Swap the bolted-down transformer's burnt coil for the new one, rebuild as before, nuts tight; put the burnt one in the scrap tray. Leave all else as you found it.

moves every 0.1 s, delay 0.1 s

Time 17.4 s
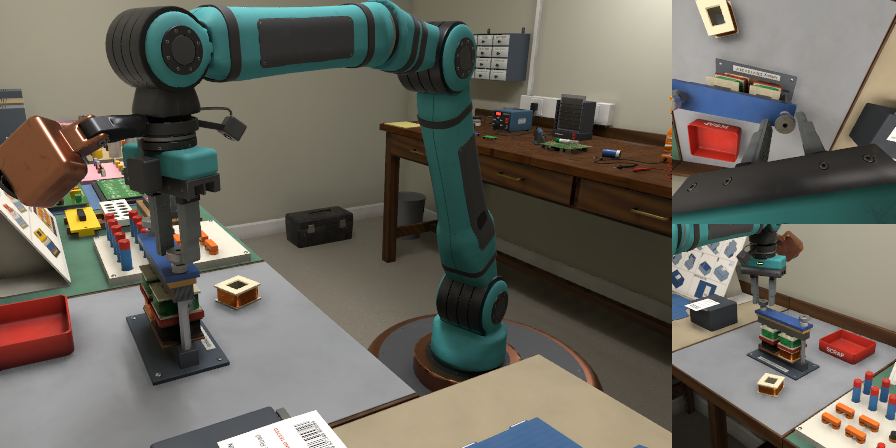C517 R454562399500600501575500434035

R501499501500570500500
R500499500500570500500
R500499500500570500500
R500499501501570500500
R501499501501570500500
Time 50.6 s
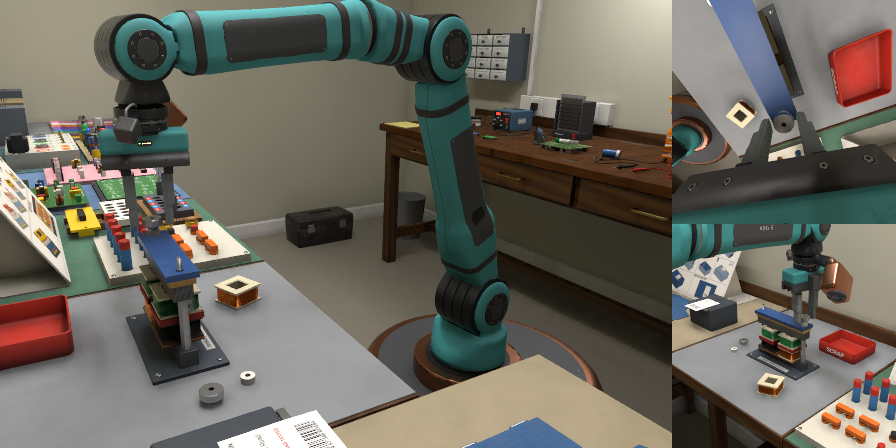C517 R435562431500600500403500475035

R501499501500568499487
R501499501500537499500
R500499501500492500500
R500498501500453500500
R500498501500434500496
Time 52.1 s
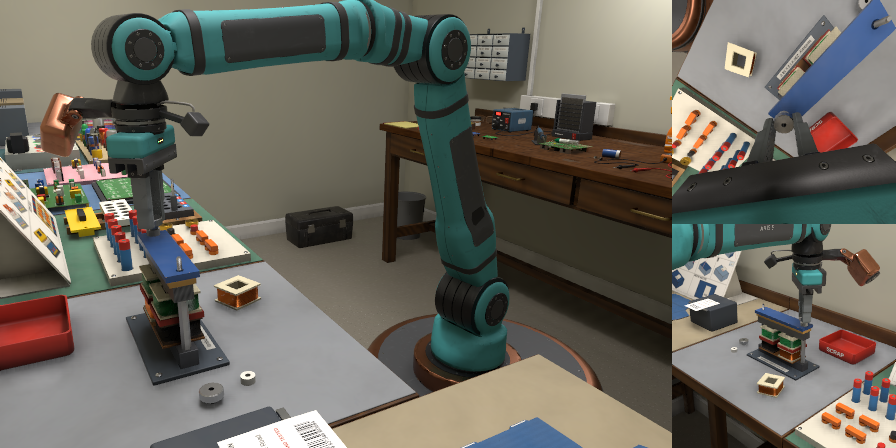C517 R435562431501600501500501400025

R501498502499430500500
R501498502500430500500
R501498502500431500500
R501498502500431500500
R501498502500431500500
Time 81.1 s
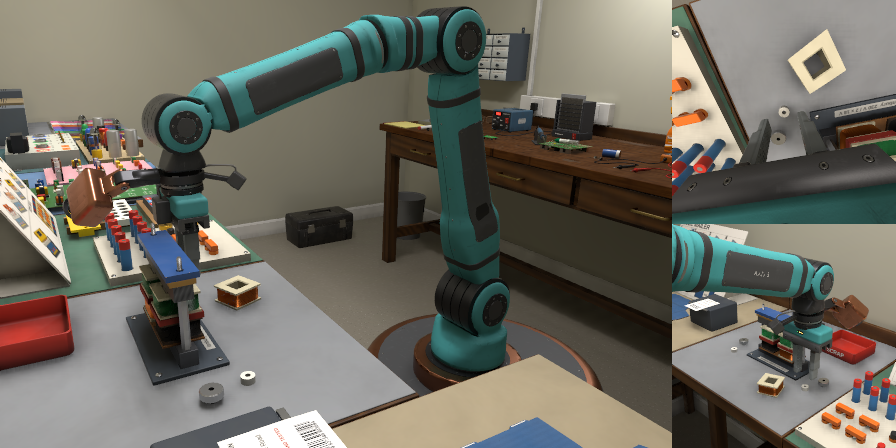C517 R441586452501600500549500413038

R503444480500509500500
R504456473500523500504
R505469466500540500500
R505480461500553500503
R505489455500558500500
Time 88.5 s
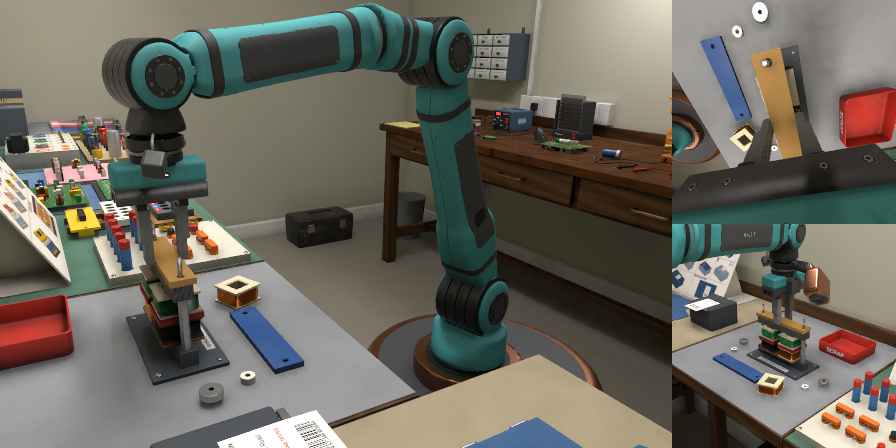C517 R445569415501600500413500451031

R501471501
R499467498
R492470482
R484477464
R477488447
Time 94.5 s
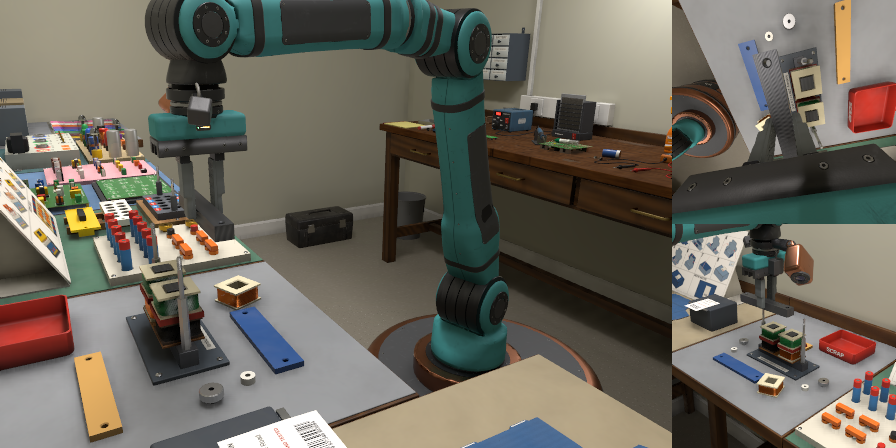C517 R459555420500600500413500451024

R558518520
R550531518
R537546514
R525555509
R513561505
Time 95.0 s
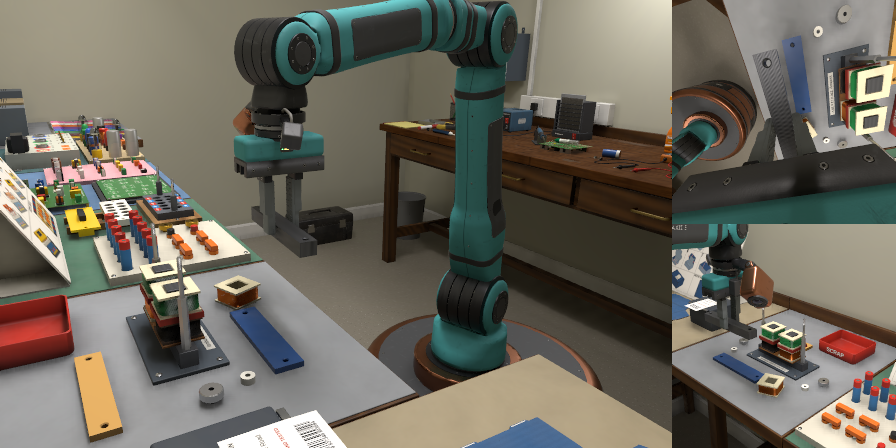C517 R483565428500600500413500451024

R506562502
R502556501
R501547501
R501533501
R501522501
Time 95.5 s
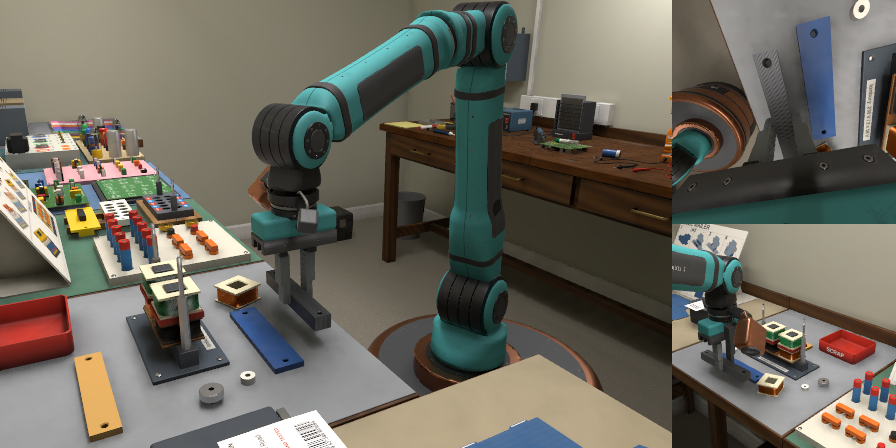C517 R486591429500600500413500451024

R500511501
hold
hold
hold
R500497501500500500500
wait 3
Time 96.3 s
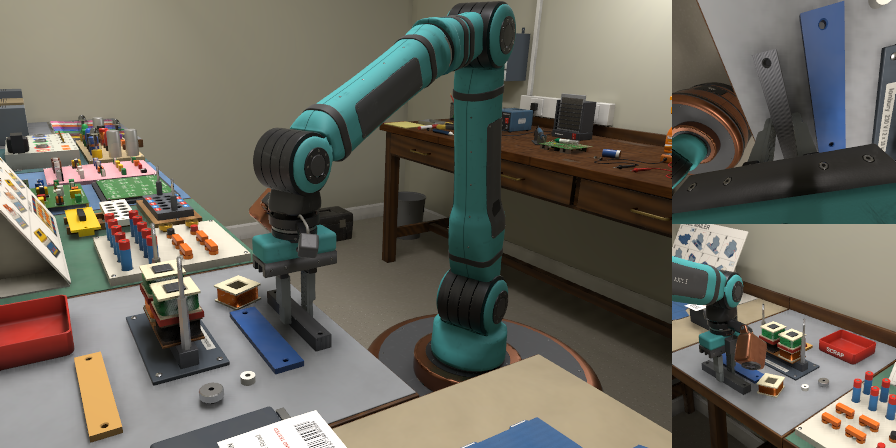C517 R486597429500600500413500451024

R501499500500500500512
hold
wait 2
R500495501
R500484501
R499469501500500500507
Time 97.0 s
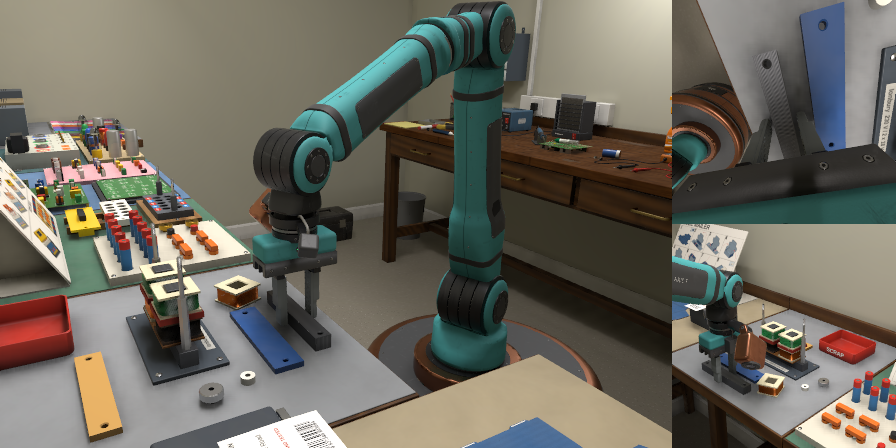C517 R486597429500600500413500451036

R496452499501500501500
R488443495502500501516
R476442487503500502500
R464452480503500502523
R452467474
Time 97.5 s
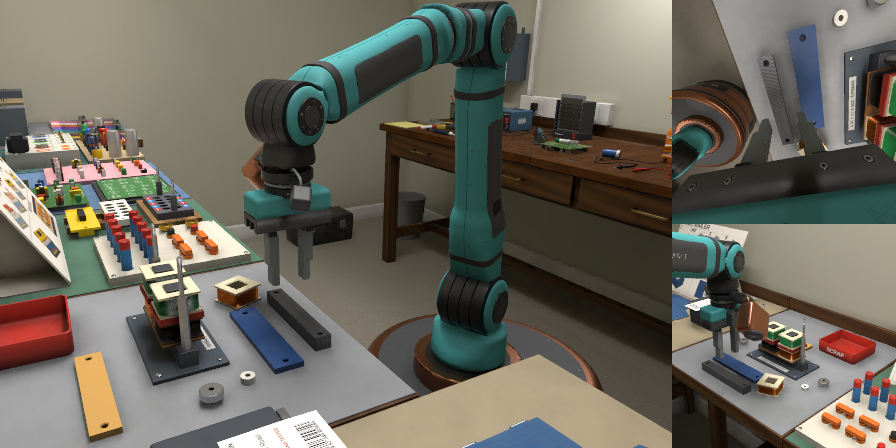C517 R482579427499600501413500451036

R445481471502500501523
R441492469502500501500
R442500469502500501508
R446507471
R456514476
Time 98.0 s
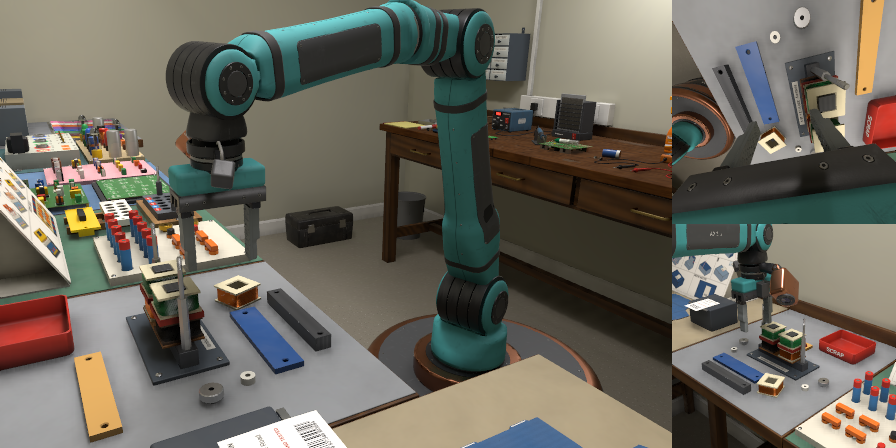C517 R460570415498600505413501451071

R473522486500500501500
R489527494
R499528500
R501524501
R501515500
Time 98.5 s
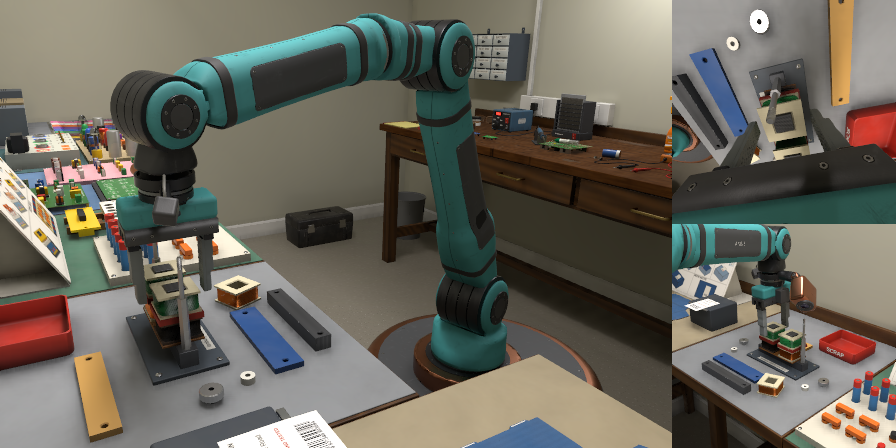C517 R448578409497600506413500451071

R500506500
hold
R500499501500500500481
hold
hold
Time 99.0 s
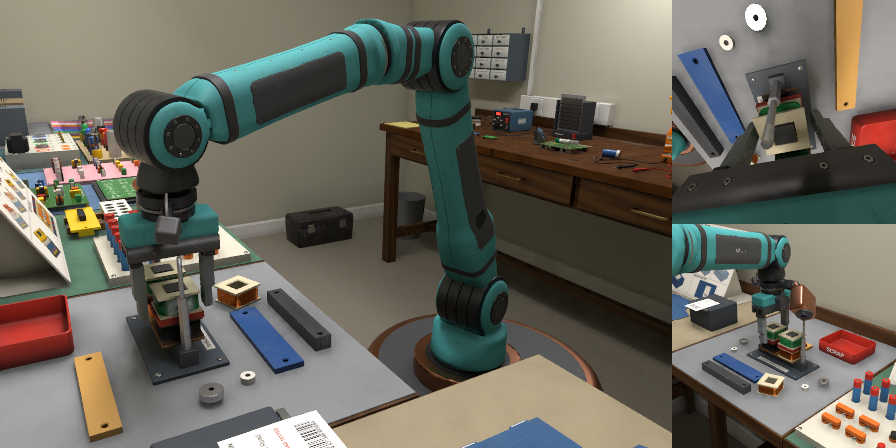C517 R448584409497600506413500451062

hold
hold
R501499500500500500496
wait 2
R501489501
R501478501
R501467501
R501459501
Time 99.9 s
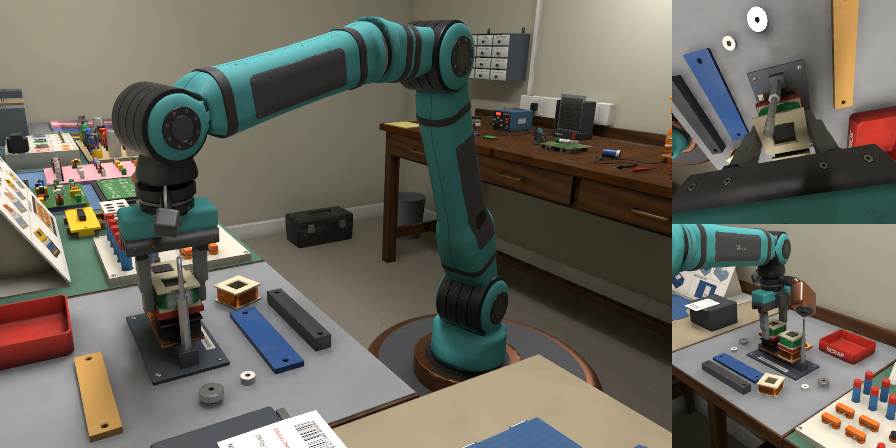C517 R448580409497600506413500451055

R501450500
R504442499
R518443493
R535452485
R552470477
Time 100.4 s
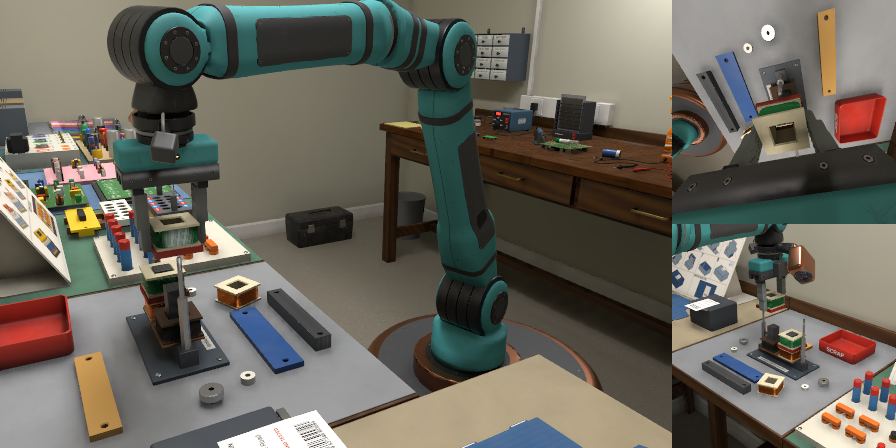C517 R450561408497600506413500451055

R561485473
R565498471
R566506471
R562517473
R555531476
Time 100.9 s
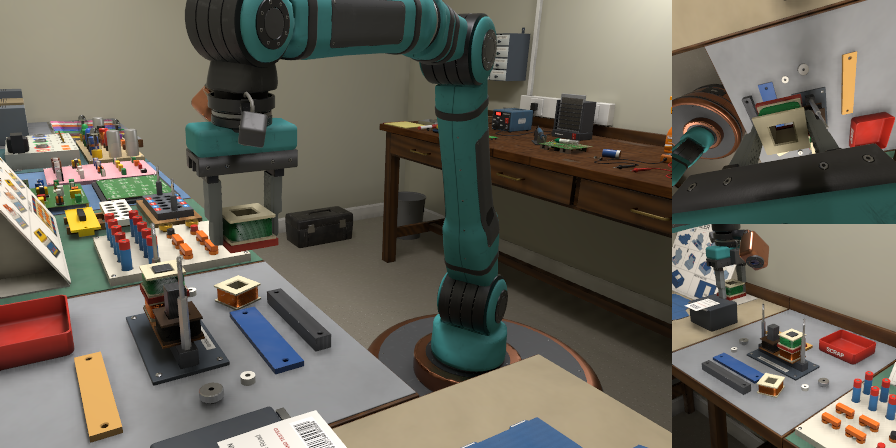C517 R477555395496600506413500451055

R541547482
R528560488
R515567495
R507569499
R502563501
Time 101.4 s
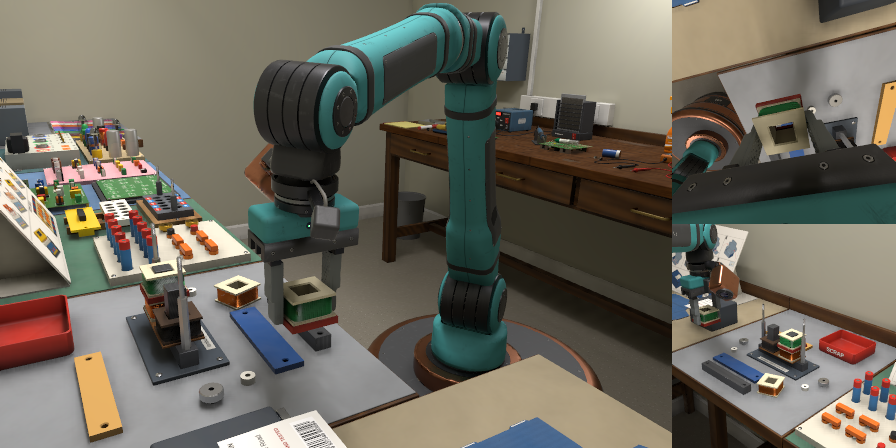C517 R491574389497600506413500451055

R500554501
R500539501
R500526502
R500512502
hold
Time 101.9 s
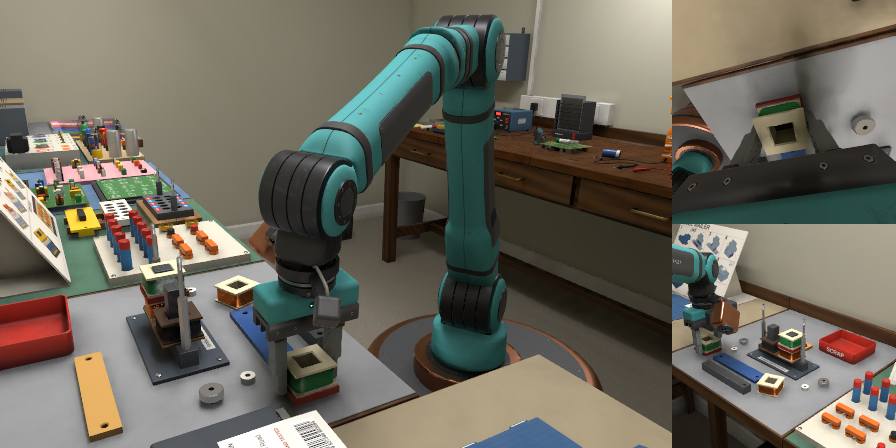C517 R491598389497600506413500451055

R500499501
hold
hold
R500499501500500500513
hold
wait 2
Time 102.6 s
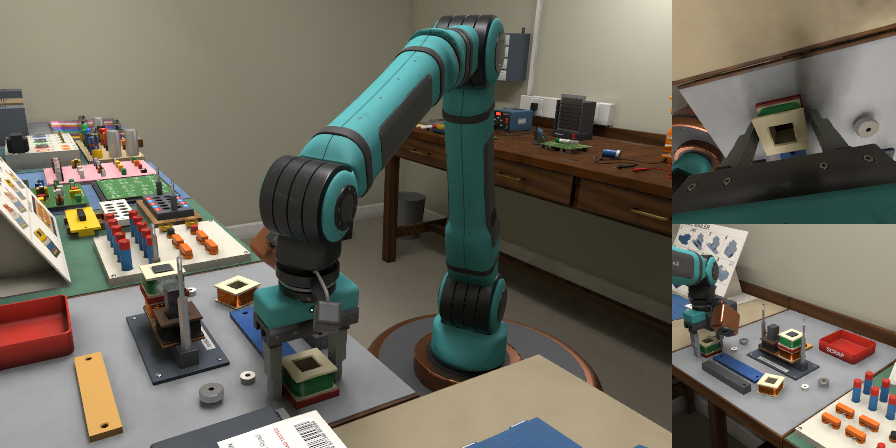C517 R491598389497600506413500451068

R500487501
R500467501
R500446501
R500436502501500501500
R496434503
R491436506502500501500
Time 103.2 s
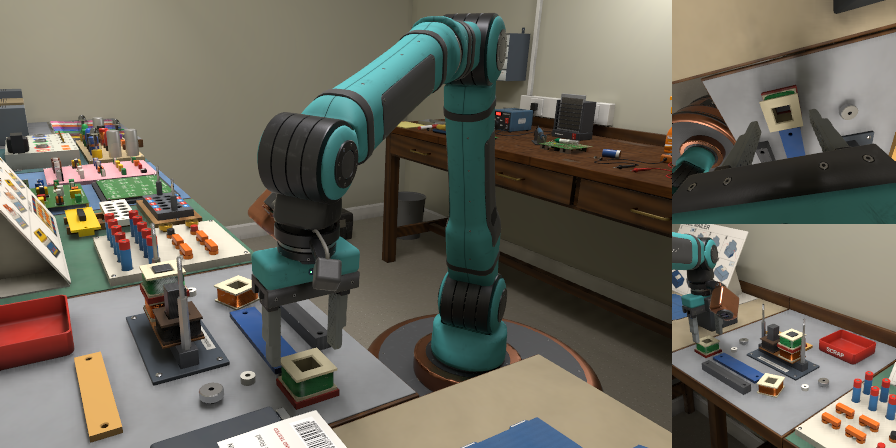C517 R491587389497600506413500451068

R480441511502500501500
R469448517503500501500
R457460522
R449474526502500501500
R443486528502501502500
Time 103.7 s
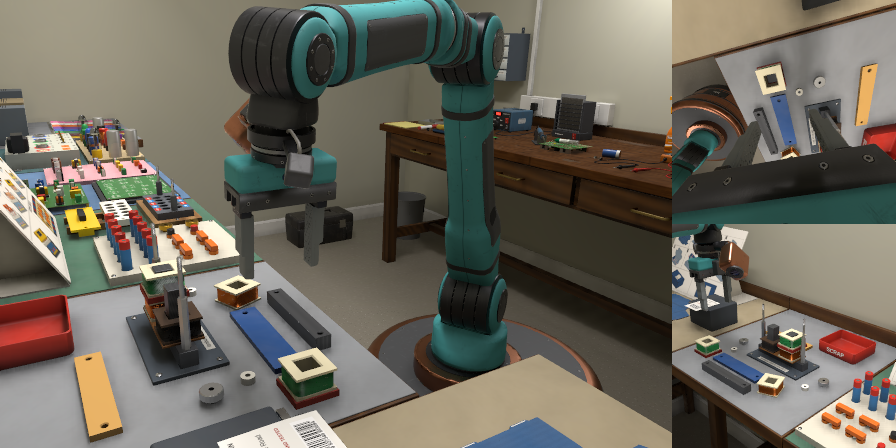C517 R482561393495599509413500451068

R441493530503501502500
R441498530
R442503530502500502500
R449516526502500502500
R462533519502500502500
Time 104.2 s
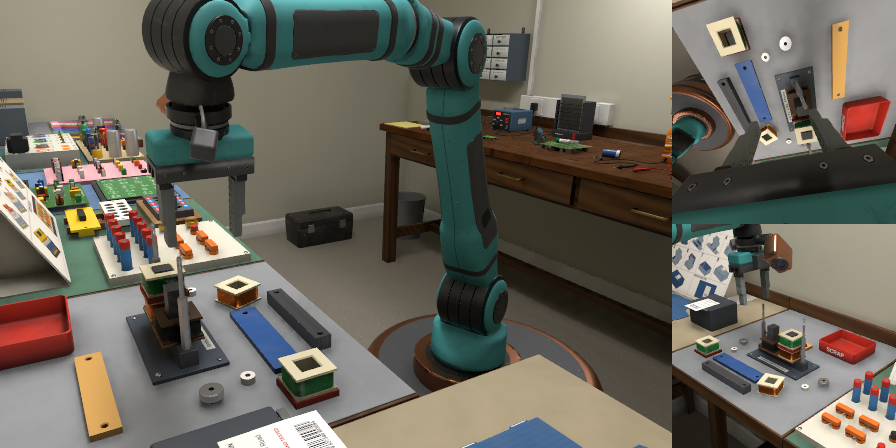C517 R460557404494599512413501451068

R477547512502500502500
R490554506
R497549503501500501500
R500540501
R501530501
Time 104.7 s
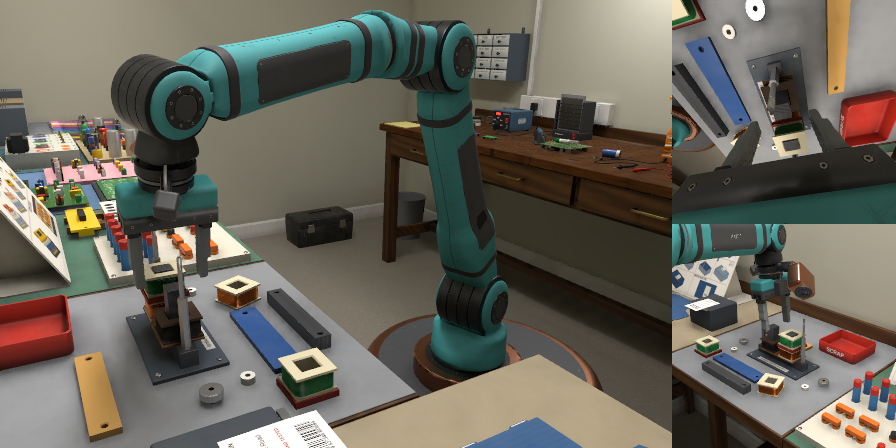C517 R447574410492599515413500451068

R501523501
R501516501
hold
hold
hold
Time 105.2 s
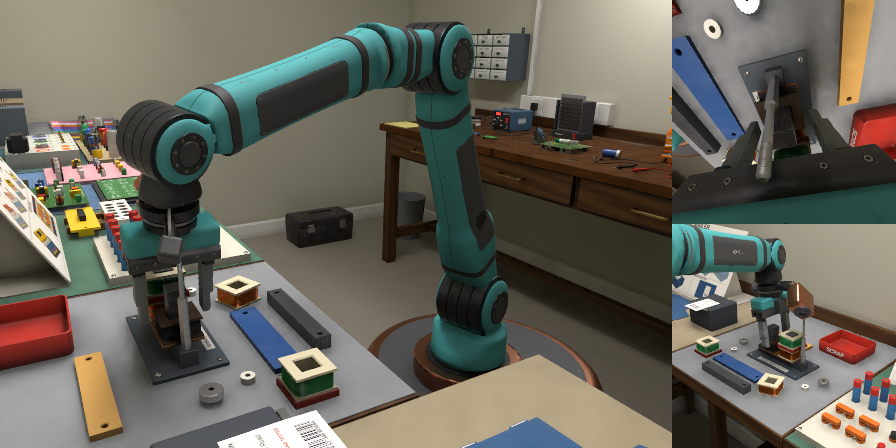C517 R447586410492599515413500451068

R501498500500500500479
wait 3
R500499501
R500499501500500500495
hold
hold
R501488501
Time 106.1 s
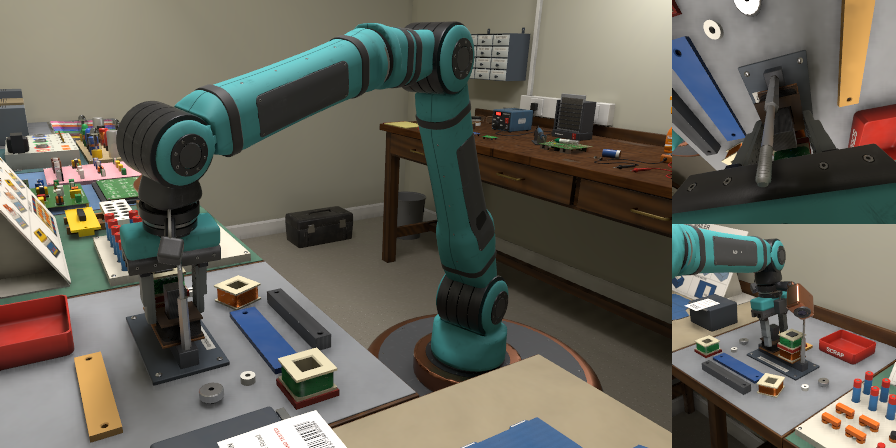C517 R447586410492599515413500451051

R501476501
R501463501
R501458501
R500459501
R500463501500496500500
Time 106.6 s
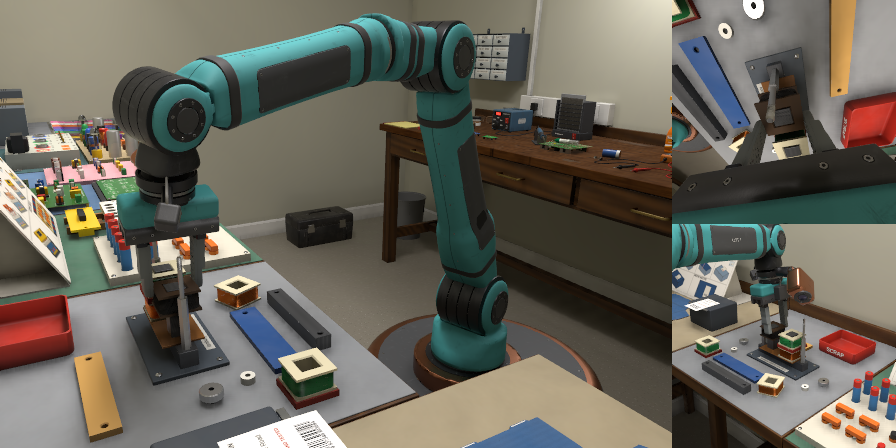C517 R447575410492598515413500451051

R496472500500478500500
R490481499500457500500
R481488499500442500500
R472491500499437500500
R462493500499437501500
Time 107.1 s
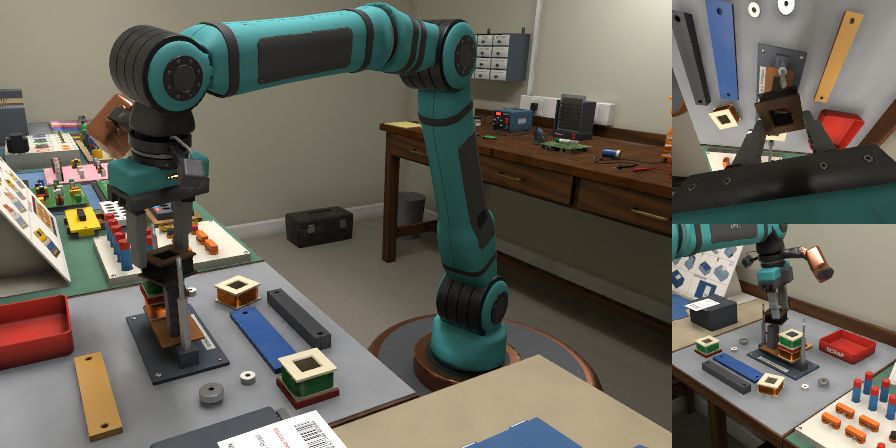C517 R443566410487599510446501416051

R454495500499438501500
R450496500499439501500
R449498500499440500500
R452498501499440500500
R455499501499440500500
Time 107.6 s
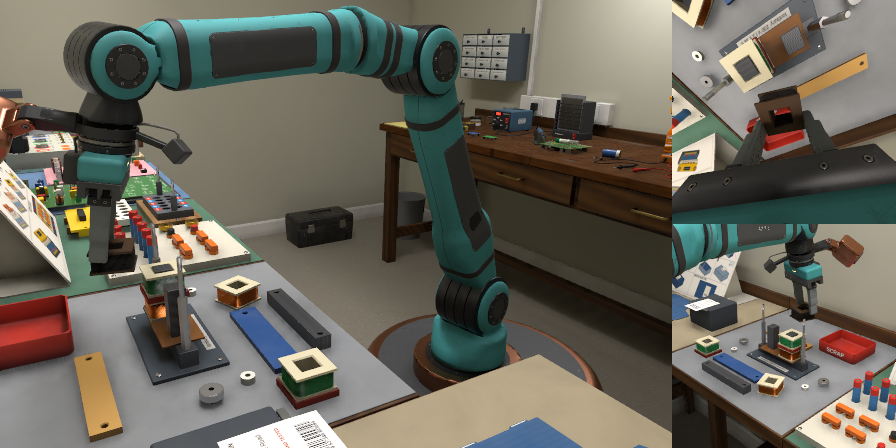C517 R426564410484599497525501403051

R459500501499440500500
R462502500499439500500
R465505500499439500500
R470509501499438500500
R473513502499440500500
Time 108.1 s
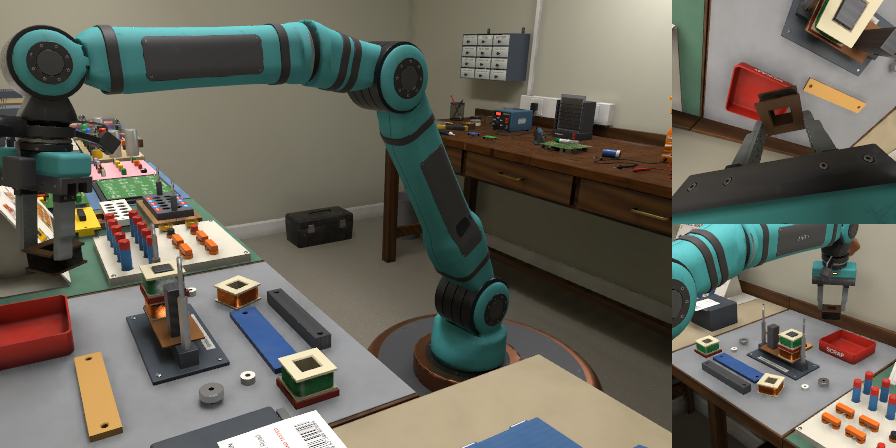C517 R408566410493599485591500459051

R476520502499452500500
R478527502500467500500
R484532501500483500500
R491529500
R497518500
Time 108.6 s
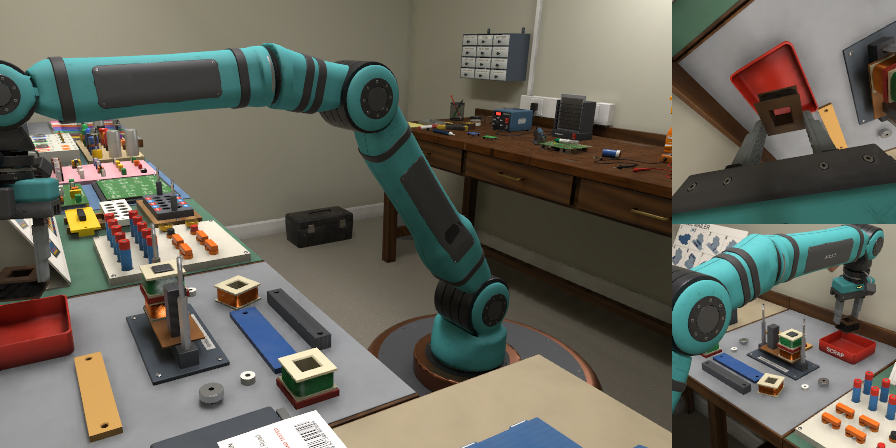C517 R397577411504598483597500524051

R500507500
R501500501
hold
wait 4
R502498499
hold
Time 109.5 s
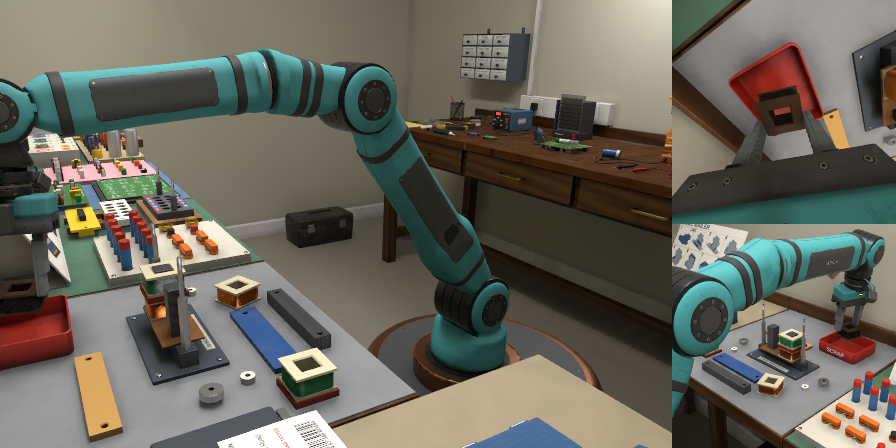C517 R396581411504598483597500524051

hold
hold
R501499500
R501507500
R501517500
R501526500
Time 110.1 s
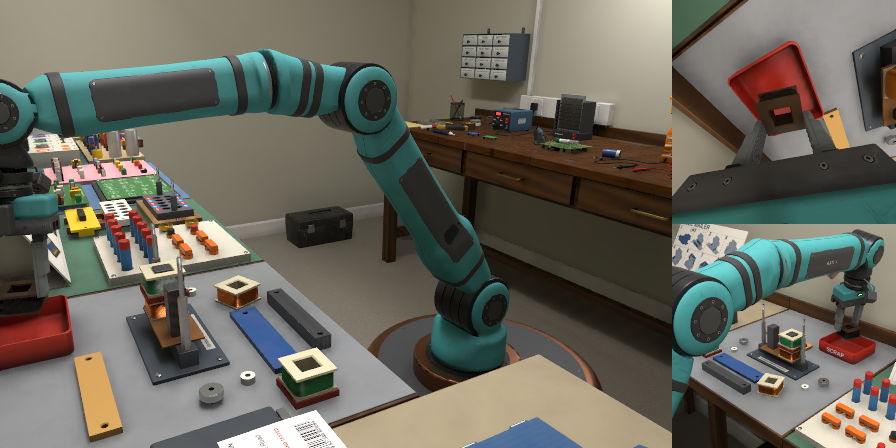C517 R396581410504598483597500524051

R501528500
R502523501
R502516501
hold
R501502500
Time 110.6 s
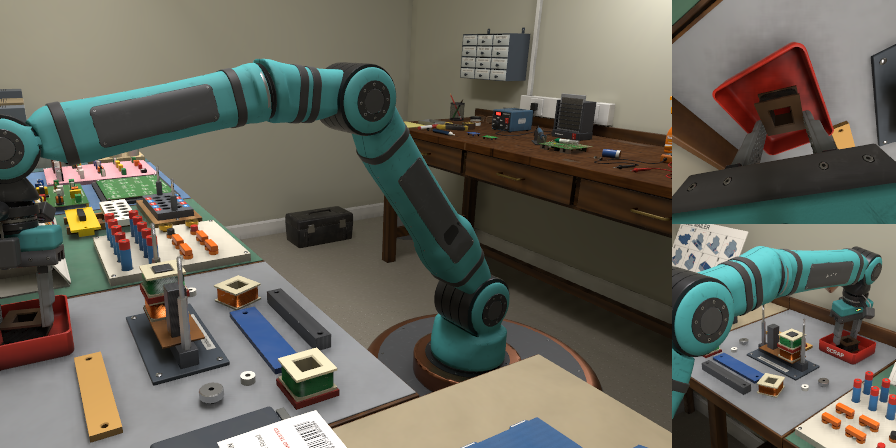C517 R396592410504598483597500524051

hold
hold
R501499500500499500512
hold
hold
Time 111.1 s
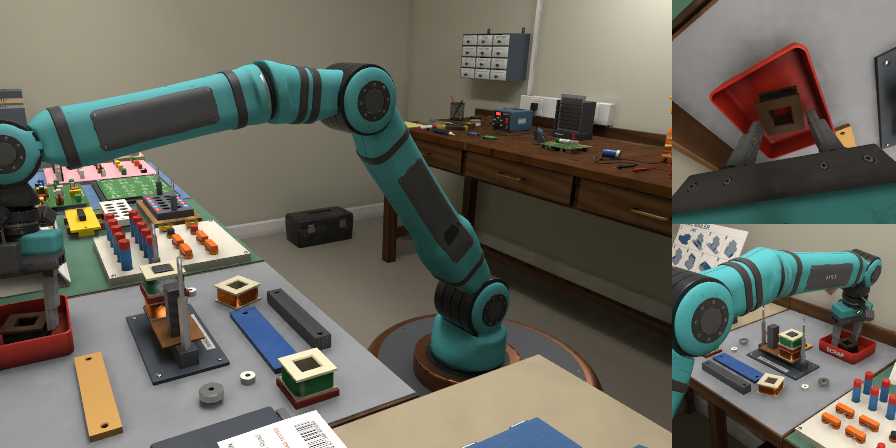C517 R396593410504599483597500525063

hold
R501493500
R501484500
R503470502500510500500
R507456504500528500500
R517450511500545500500
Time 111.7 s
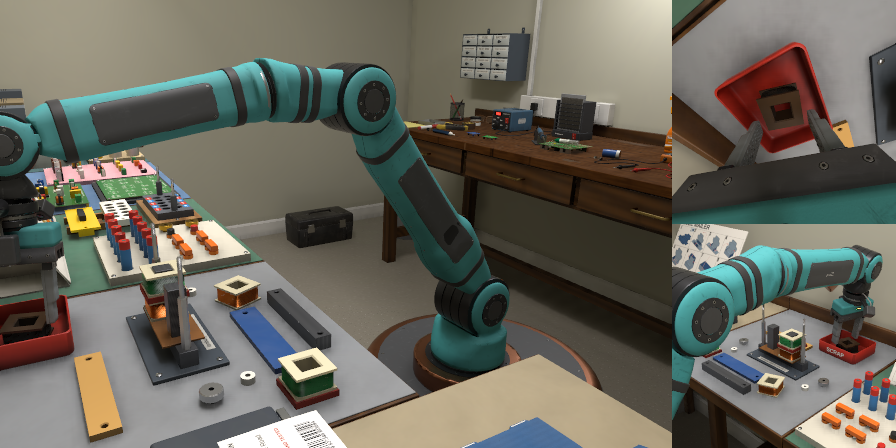C517 R396591410504599483597500525063

R529452518500554500500
R541464525500554500500
R549477530500551501500
R553487533500547501503
R555494534500544501500
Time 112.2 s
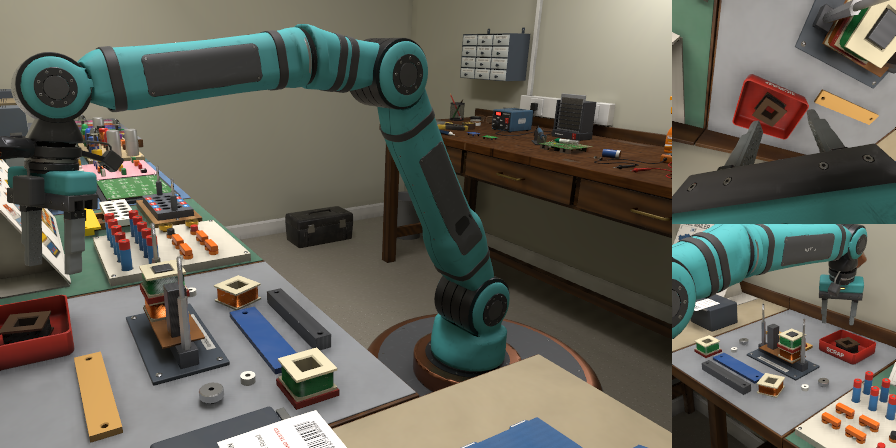C517 R406573417494599484592499460063

R555497535500543500500
R555499535501543500500
R556499535501543500500
R556499535501542500500
R556502536500543500500
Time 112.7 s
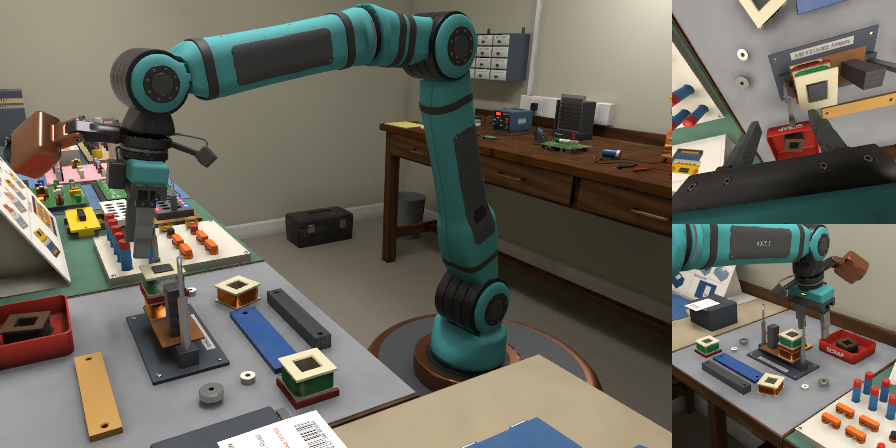C517 R431571433484598493542500409066

R555507535500545499500
R551517533500549499500
R544528529501553499500
R533534521501550499500
R520533513501541500500
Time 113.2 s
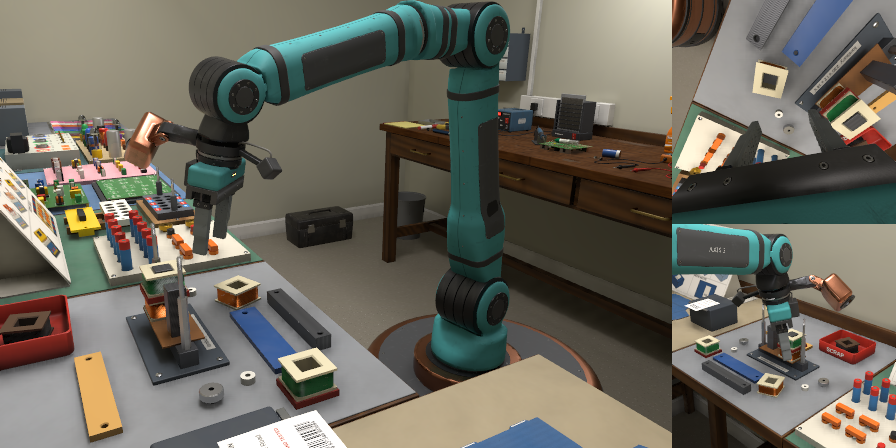C517 R452575446483599502483499402066

R509525506501527500500
hold
R502505501500505499500
hold
hold
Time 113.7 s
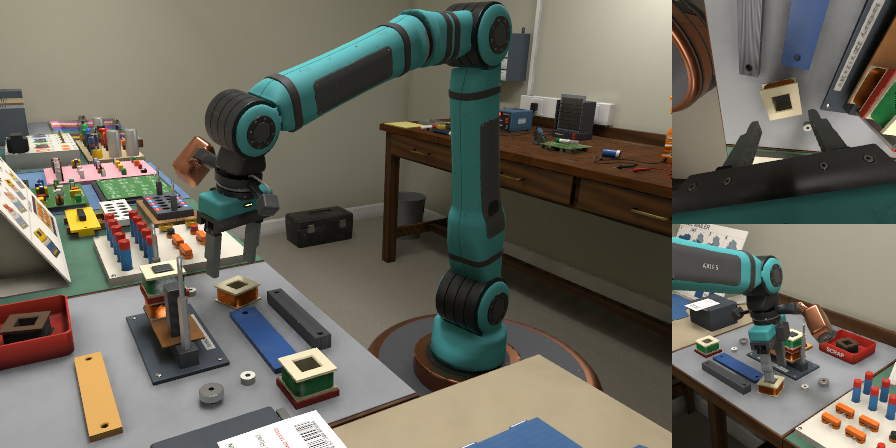C517 R458586450486598511439500420066

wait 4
R500499501
hold
hold
R500507499
R501515498500501500500
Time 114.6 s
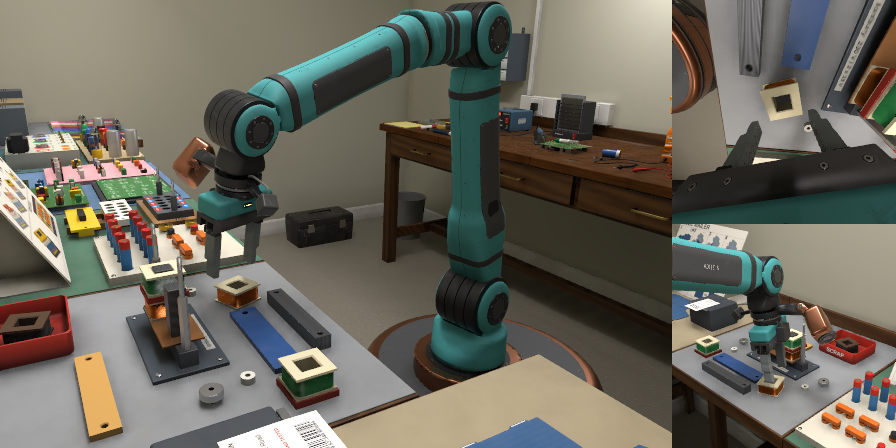C517 R459586450487599510439500421066

R501521497
R501520498
R501513500
hold
hold
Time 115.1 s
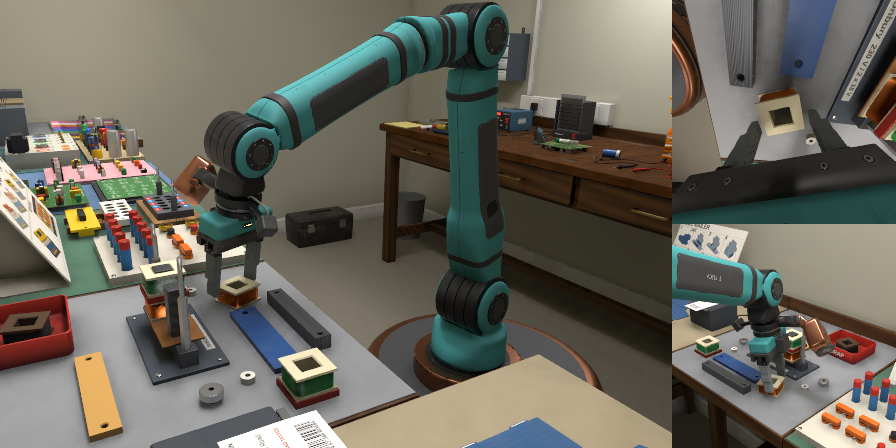C517 R459594449487599511438500421066

hold
R501498500500500501481
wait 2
R501499501500500500500
R500496501
R500490501500500500495
